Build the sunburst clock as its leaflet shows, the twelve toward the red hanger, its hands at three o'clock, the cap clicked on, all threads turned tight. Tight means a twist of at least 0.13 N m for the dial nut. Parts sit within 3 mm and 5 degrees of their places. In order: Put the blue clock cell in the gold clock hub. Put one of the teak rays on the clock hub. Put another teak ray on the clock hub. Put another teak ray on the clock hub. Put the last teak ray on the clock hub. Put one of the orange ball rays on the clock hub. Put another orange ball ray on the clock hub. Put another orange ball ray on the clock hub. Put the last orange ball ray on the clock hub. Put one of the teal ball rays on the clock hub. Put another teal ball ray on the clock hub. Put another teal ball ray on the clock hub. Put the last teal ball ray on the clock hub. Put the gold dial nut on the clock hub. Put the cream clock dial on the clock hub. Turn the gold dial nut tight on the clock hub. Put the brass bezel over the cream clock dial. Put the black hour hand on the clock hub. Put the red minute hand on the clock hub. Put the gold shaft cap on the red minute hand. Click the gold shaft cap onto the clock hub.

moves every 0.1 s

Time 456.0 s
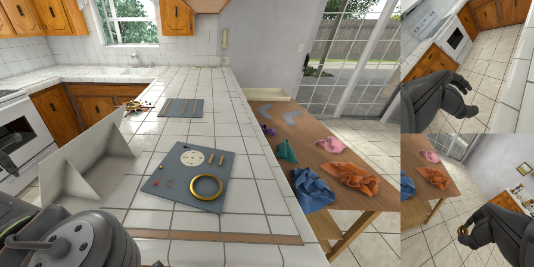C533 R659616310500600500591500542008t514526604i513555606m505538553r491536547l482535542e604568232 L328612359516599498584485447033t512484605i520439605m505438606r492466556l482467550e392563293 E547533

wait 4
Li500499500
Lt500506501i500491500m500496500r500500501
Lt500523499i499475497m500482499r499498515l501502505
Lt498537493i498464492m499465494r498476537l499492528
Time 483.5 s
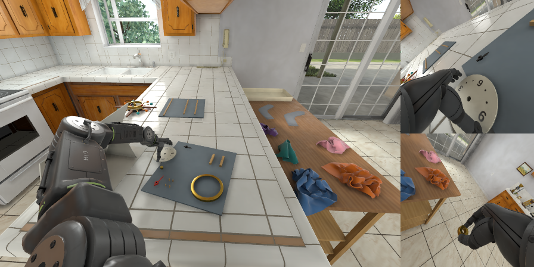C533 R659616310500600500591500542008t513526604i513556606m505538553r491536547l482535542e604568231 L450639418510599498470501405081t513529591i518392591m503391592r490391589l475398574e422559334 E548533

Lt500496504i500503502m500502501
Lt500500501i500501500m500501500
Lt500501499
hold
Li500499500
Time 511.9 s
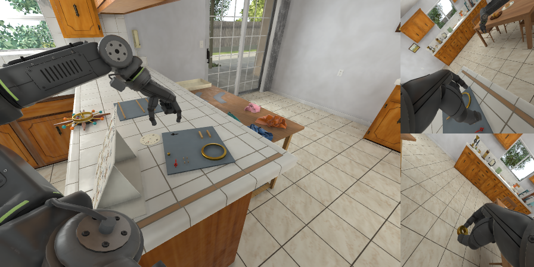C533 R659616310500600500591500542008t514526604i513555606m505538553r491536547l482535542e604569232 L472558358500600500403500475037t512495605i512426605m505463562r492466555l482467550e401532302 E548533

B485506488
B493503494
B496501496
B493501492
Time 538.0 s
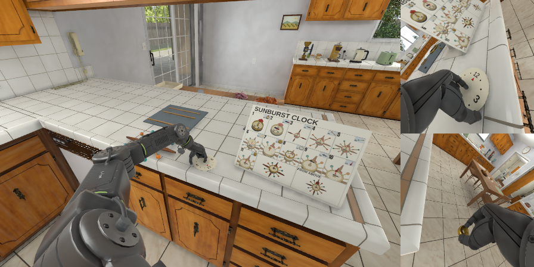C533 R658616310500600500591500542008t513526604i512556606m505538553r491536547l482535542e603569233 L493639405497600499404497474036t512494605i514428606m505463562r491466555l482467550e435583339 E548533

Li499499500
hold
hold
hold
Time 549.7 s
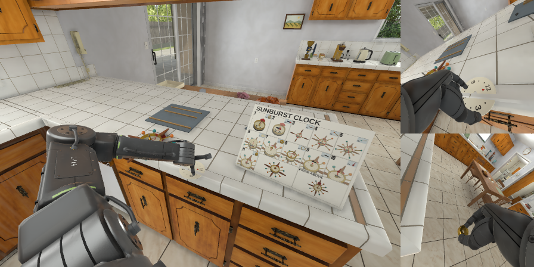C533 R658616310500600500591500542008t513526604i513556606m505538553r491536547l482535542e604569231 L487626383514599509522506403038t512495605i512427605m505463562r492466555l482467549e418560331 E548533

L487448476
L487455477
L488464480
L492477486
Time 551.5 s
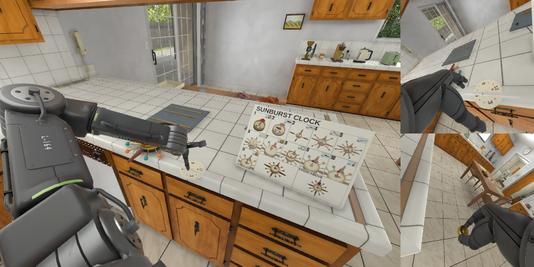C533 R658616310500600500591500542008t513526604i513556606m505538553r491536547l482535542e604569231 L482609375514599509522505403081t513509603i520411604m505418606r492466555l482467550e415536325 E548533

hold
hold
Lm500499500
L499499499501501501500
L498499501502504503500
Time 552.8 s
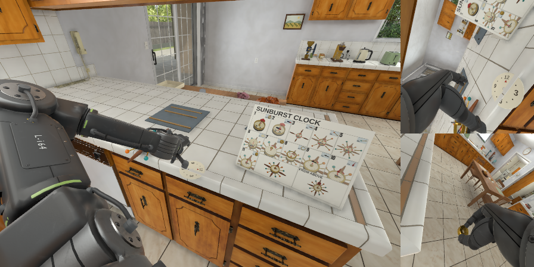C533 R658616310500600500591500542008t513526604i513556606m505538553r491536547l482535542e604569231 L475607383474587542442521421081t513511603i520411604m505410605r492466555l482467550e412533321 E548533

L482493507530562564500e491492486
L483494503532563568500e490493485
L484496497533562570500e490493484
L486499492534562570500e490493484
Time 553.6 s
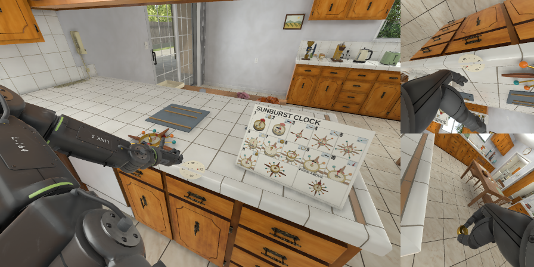C533 R658616310500600500591500542008t515526604i513555606m505538553r491536547l482535542e604569231 L468603383515504599440421513081t513511603i520411604m505410605r492466555l482467550e406529310 E548533

L492513474522543543500e494497489
L492513476518536535500e495498491
L494511480513528527500e497499493
L495508485509519518500e498499496
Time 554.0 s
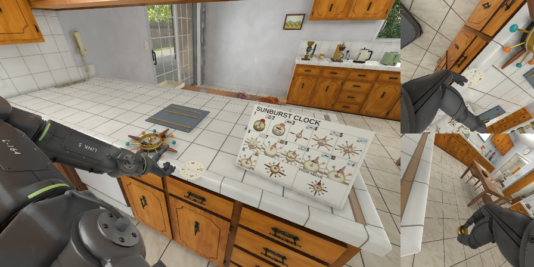C533 R659616310500600500591500542008t515526605i513555606m505538553r491536547l482535542e604569231 L467608374562501579494400507081t513511603i520411604m505410605r492466555l482467550e404528306 E548533

Rt500516494i502484495 Le499499498
hold
hold
hold
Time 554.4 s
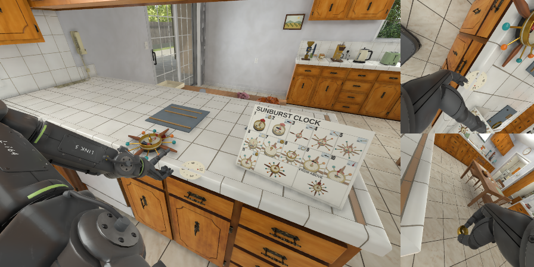C533 R659616310500600500591500542008t514526604i512555606m505538553r491536547l482535542e604569231 L466609372568504573502400503081t513511603i520411604m505410605r492466555l482467550e404528305 E548533

hold
hold
L500500499t500498501i500501501m500501500
L500507499t500489502i500510502m500506500
L501515500t500483501i500516501m500512499
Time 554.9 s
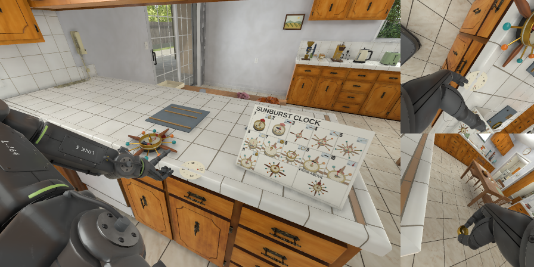C533 R658616310500600500591500542008t514526604i512555606m505538553r491536547l482535542e604569232 L466611372568504573502400503078t513505605i520416606m505413605r492466555l482467550e404528306 E548533

L502522501t500486501m500511500
Rt501515495 L502524501t500490500i500510500m500512500
L502525501t500490500i500510500m500512501
L502525501t500486500i500512500m500512500
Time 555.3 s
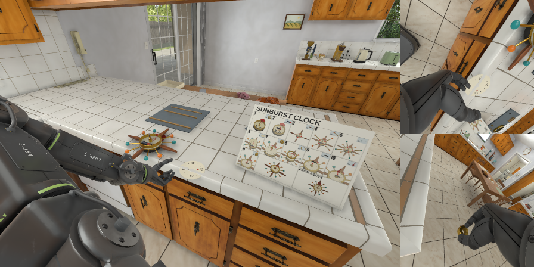C533 R658616310500600500591500542008t514526604i512555606m505538553r491536547l482535542e604569231 L467619373568503573502400503047t513490605i520432606m505429606r492466555l482467550e404534311 E548533

L502525501i500511500m500512500
L502526501500500501500t500491500i500506500m500512500
L502526501t500497500i500505500m500506500
L502526501t500500499i500502500
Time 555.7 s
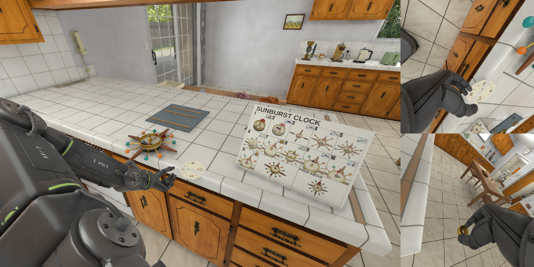C533 R659616310500600500591500542008t514526604i512555606m505538553r491536547l482535542e604569231 L468627374568504573503400503027t513480605i520441606m505441606r492466555l482467550e406540316 E548533

L502525501t500495499i500505499m500502499r500500499l501500499
Rt500515495 L502525501t500499500i500501500m500502500r500501500l501500500
L502523502
L502522502r500500501
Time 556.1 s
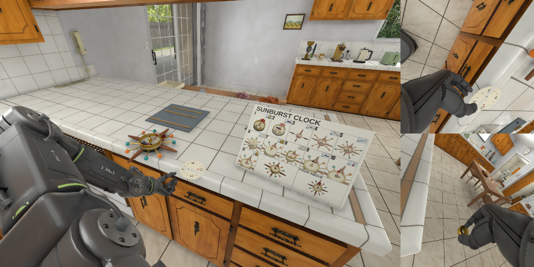C533 R658616310500600500591500542008t513526604i512555606m505538553r491536547l482535542e604569231 L469636375568504573503400503024t513479605i520443605m505442606r492467555l483467550e408547320 E548533

L502521502
L502519502
L502512501
L501506500
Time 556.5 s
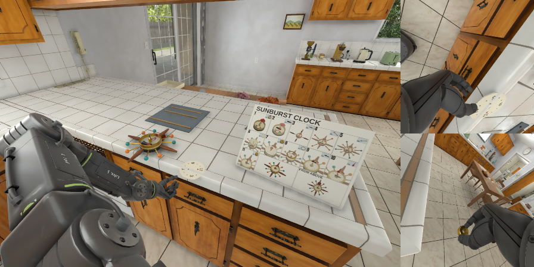C533 R658616310500600500591500542008t513526604i512555606m505538553r491536547l482535542e604569231 L469641376568504573503400503024t513479605i520443606m505442606r492466556l483467550e410552323 E548533

hold
hold
hold
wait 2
L504499503
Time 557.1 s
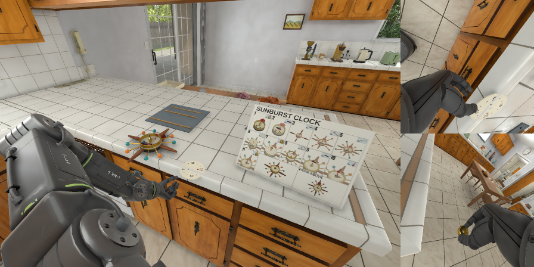C533 R658616310500600500591500542008t513526604i512555606m505538553r491536547l482535542e604569231 L469642376568504573503400503024t513479605i520443606m505442606r492466556l483467550e410552323 E548533

L508499507
L512499511
L513500512
L513500512
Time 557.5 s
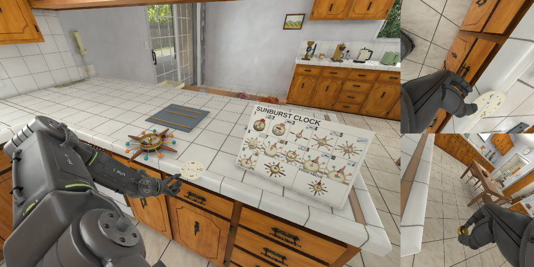C533 R658616310500600500591500542008t513526604i512555606m505538553r491536547l482535542e604569231 L473642380568504573503400503024t513479605i520443606m505442606r492466556l483467550e411554325 E548533

L512499511501500499500
L508499508
hold
hold
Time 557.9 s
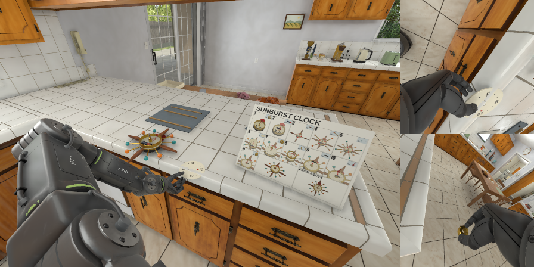C533 R658616310500600500591500542008t513526604i512555606m505538553r491536547l482535542e604569231 L476642382568503573502400502024t513479605i520443606m505442606r492466556l483467550e412556326 E548533

hold
hold
hold
hold
L499499499
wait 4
L501499500
L502499502
L503499503
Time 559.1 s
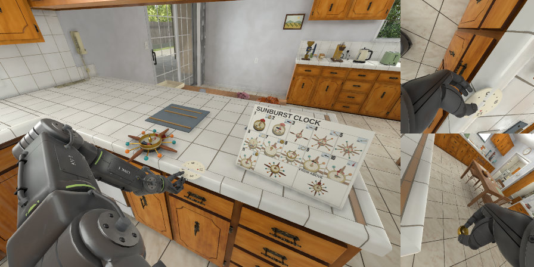C533 R658616310500600500591500542008t513526604i512555606m505538553r491536547l482535542e604569231 L476642383568503573502400502024t513479605i520443606m505442606r492466556l483467550e412557326 E548533

L504499503
L505499503
L504499503
L503499501500500501500
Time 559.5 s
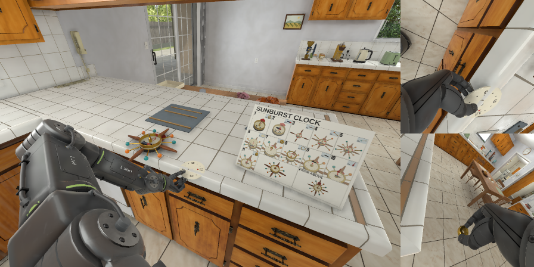C533 R658616310500600500591500542008t513526604i512555606m505538553r491536547l482535542e604569231 L477642384568503573502400502024t513479605i520443606m505442606r492466556l483467550e413558327 E548533

hold
hold
L500499499500500500500
hold
hold
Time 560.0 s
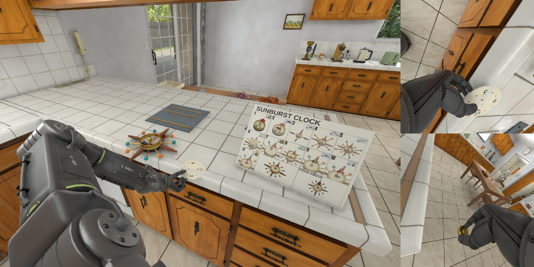C533 R658616310500600500591500542008t513526604i512555606m505538553r491536547l482535542e604569231 L478642385568504573503400502024t513479605i520443606m505442606r492466556l483467550e413558327 E548533

hold
Lt500494500i500506500m500506500
hold
Lt500494500i500506500m500506500
Lt500494500i500506500m500506500
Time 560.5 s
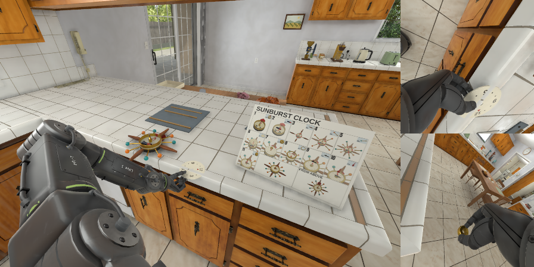C533 R658616310500600500591500542008t513526604i512555606m505538553r491536547l482535542e604569231 L478642385568504573503400502012t513474605i520449606m505448606r492466556l483467550e413558327 E548533

Lt500495500i500506500m500506500
Lt500495500i500506500m500506500
Lt500494500i500507500m500506500
Lt500494499m500505499
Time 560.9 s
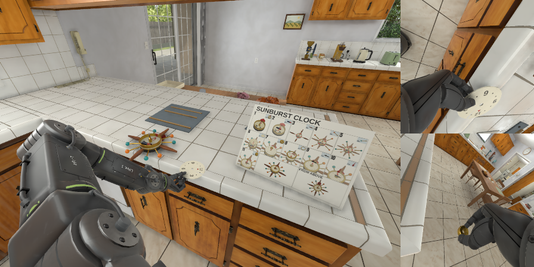C533 R658616310500600500591500542008t513526604i512555606m505538553r491536547l482535542e604569231 L478642385568504573503400502001t513468605i521455606m505455606r492466556l483467550e413558327 E548533

Lt500496499i499503499m500502499
Lt501492497i498504498m500504497r500500499l500500499
Lt501485494i498507497m499507496r500500497l500500498
Lt502481492i498509496m499509495
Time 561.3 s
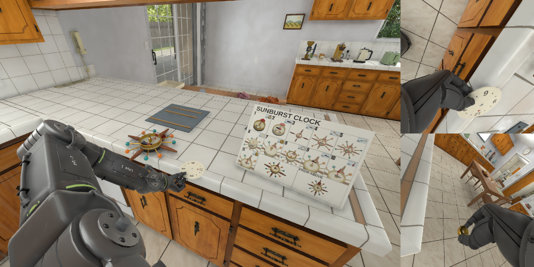C533 R658616310500600500591500542008t513526604i512555606m505538553r491536547l482535542e604569231 L478642385568504573503400502000t513467605i520456606m505456605r492466555l482467549e413558327 E548533

Ll500500498
Li497510496r500500498l500500498
Lr500500498l501501498
hold
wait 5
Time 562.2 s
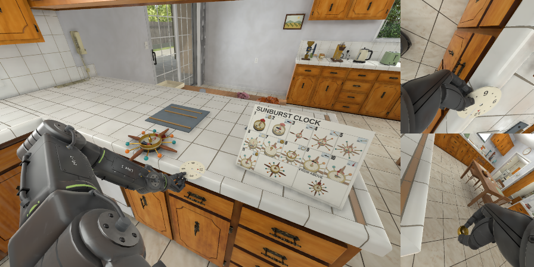C533 R658616310500600500591500542008t513526604i512555606m505538553r491536547l482535542e604569231 L478642385568504573503400502000t513466604i520456606m505456605r492467551l483468546e413558327 E548533

Rt500515495
hold
hold
L500496499
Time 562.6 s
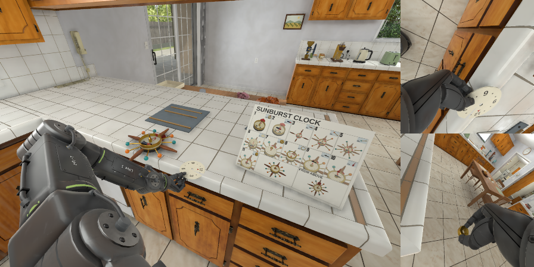C533 R658616310500600500591500542008t512526604i512555606m505538553r491536547l482535542e604569231 L478642385568504573503400502000t513466604i520456606m505456605r492467551l483468546e413558327 E548533

L500492500
L500488501
L501486502
L502485503
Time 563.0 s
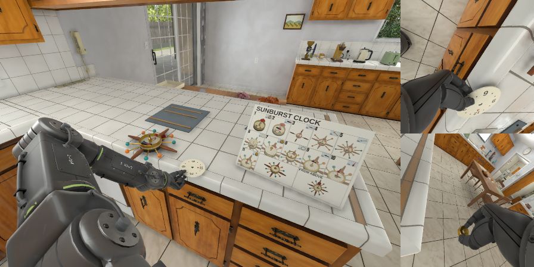C533 R658616310500600500591500542008t512526604i512555606m505538553r491536547l482535542e604569231 L478639386568504573503400502000t513466604i520456606m505456605r492467551l483468546e412556326 E548533

L503485504
L502489503
hold
hold
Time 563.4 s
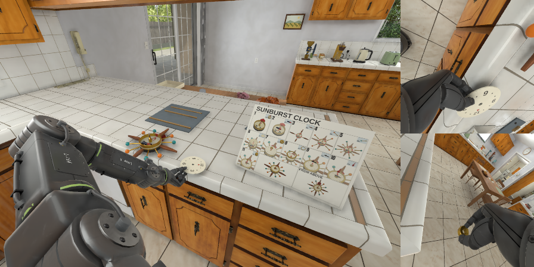C533 R658616310500600500591500542008t512526604i512555606m505538553r491536547l482535542e604569231 L478636387568504573503400503000t513466604i520456606m505456605r492467551l483468546e412554325 E548533

L500498499
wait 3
L501489503
L503480507500499499500
L504471512500498499500
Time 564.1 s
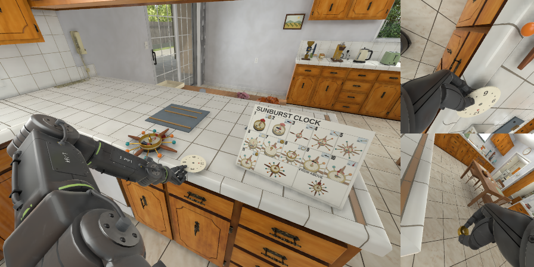C533 R658616310500600500591500542008t512526604i512555606m505538553r491536547l482535542e604569231 L479633388568504573503400503000t513466604i520456606m505456605r492467551l483468546e411553325 E548533

L503468514500496499500
Rt503515495 L500469516499492500500
L498471517499487500500
L493473520499483501500
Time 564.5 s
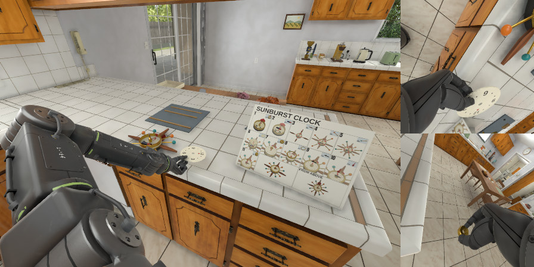C533 R658616310500600500591500542008t513526604i512555606m505538553r491536547l482535542e604569231 L479623394562504578502400504000t513466604i520456606m505456605r492467551l483468546e412547325 E548533

L490474523498480501500e509487505
L485476524498478501500e506489503
L482480524498478501500
L480484522498477501500
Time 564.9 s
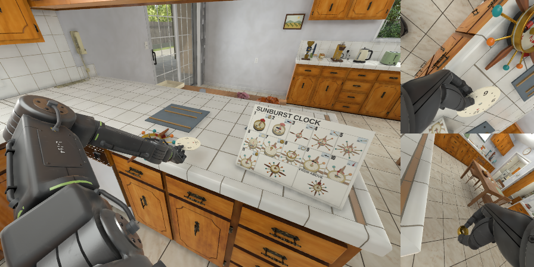C533 R658616310500600500591500542008t513526604i512555606m505538553r491536547l482535542e604569231 L474616402542506590502400506000t513466604i520456606m505456605r492467551l483468546e414543326 E548533

L478487521498477501500
L478490519498477500500
L476492519498477500500
L476494519498477500500
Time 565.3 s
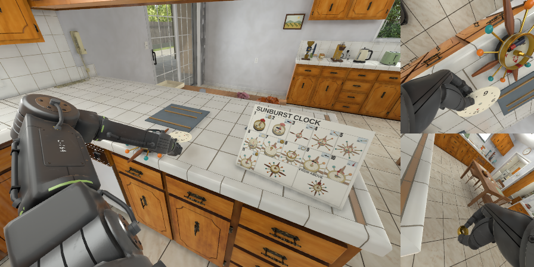C533 R658616310500600500591500542008t513526604i512555606m505538553r491536547l482535542e604569231 L466613410518509598501400509000t513466604i520456606m505456605r492467551l483468546e416543327 E548533

L476495518498478500500
L479495515498481500500
L483496511498486500500
L489497506499491500500
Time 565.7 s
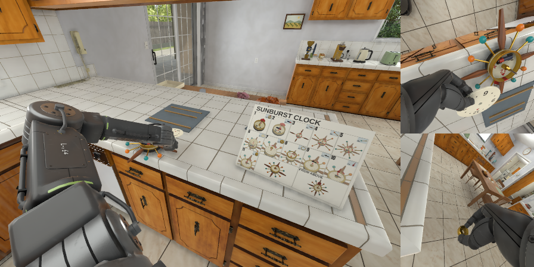C533 R658616310500600500591500542008t513526604i512555606m505538553r491536547l482535542e604569231 L458612416496512599498401512000t513467604i520456606m505456605r492467551l483468546e417547329 E548533

hold
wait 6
L500498498
hold
Rt500515495
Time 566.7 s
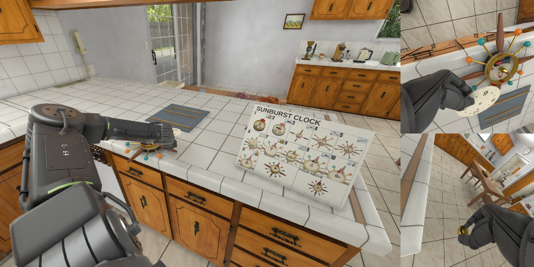C533 R658616310500600500591500542008t513526604i512555606m505538553r491536547l482535542e604569231 L457611417492512599498401512000t513467604i520456606m505456605r492467551l483468546e417548329 E548533

L500498498
hold
hold
L493499501500496500500
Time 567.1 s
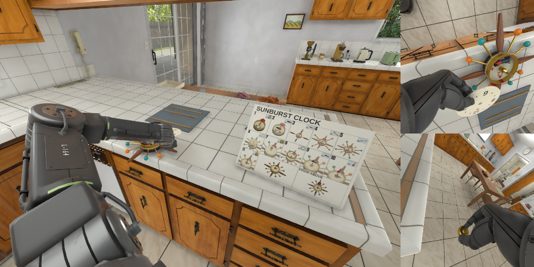C533 R658616310500600500591500542008t512526604i512555606m505538553r491536547l482535542e604569231 L457611417492512599498401512000t513467604i520456606m505456605r492467551l483468546e417548329 E548533

L485500504500493500500
L477500507501489500500
L472501509501486500500
L470501509501485500500
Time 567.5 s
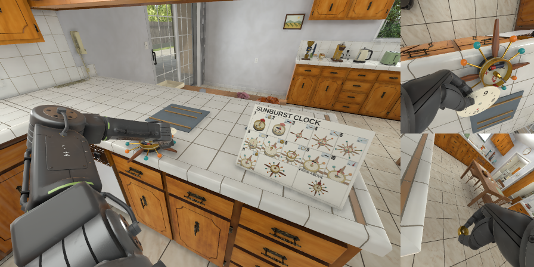C533 R658616310500600500591500542008t512526604i512555606m505538553r491536547l482535542e604569231 L450612419482512598497401511000t513467604i520456606m505456605r492467551l483468546e417550329 E548533

L470501510501484500500
L472501509501486500500
L474501509501487500500
L476502508501490500500
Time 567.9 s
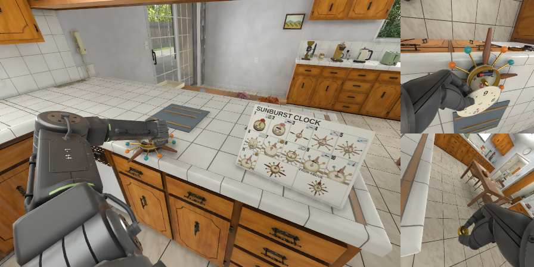C533 R658616310500600500591500542008t512526604i512555606m505538553r491536547l482535542e604569231 L441612422467511594495401510000t513467604i520456606m505456605r492467551l483468546e417553330 E548533

L478503508500492500500
L479503508500494500500
L481503507500495500500
Rt503515495 L487502504
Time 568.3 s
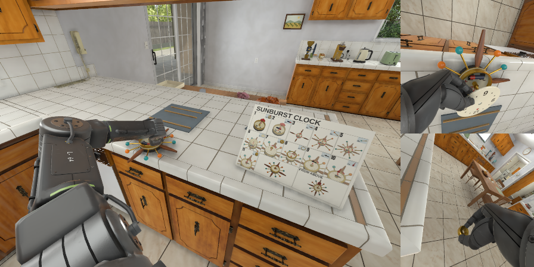C533 R658616310500600500591500542008t512526604i512555606m505538553r491536547l482535542e604569231 L433614426459512591494401510000t513467604i520456606m505456605r492467551l483468546e417557331 E548533

hold
hold
hold
hold
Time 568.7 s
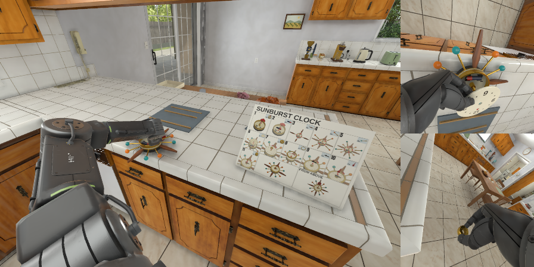C533 R658616309500600500591500542008t514526604i512555606m505538553r491536547l482535542e604569231 L432614426458511590494401510000t513467604i520456606m505456605r492467551l483468546e418557331 E548533

hold
hold
L500503498
L500508498
L500511498
